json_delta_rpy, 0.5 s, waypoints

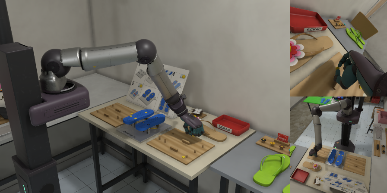R 597 -281 28, 0 0 -100, 36 -93 0, 2, tips 18 34 107, 18 57 108, 6 45 65, -10 42 58, -22 41 53. Base. Camera -463 -1082 800, 63 68 -38, 73 -69 -3

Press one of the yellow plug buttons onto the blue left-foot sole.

{"arm": {"position": {"x": -5.6, "y": 113.2, "z": 51.6}, "rotation": {"roll": -0.1, "pitch": -0.1, "yaw": 9.1}, "grip": 0.00, "thumb": {"thumb_x": 0.2, "thumb_y": 3.1, "thumb_z": -1.3}, "index": {"index_x": 0.6, "index_y": -3.6, "index_z": -1.9}, "middle": {"middle_x": 0.0, "middle_y": 0.0, "middle_z": -0.2}, "ring": {"ring_x": -0.1, "ring_y": -0.6, "ring_z": 0.5}, "little": {"little_x": 0.3, "little_y": 0.0, "little_z": -0.1}}, "base": {"forward": 0.0, "left": 0.1, "turn_left": 0.0}}
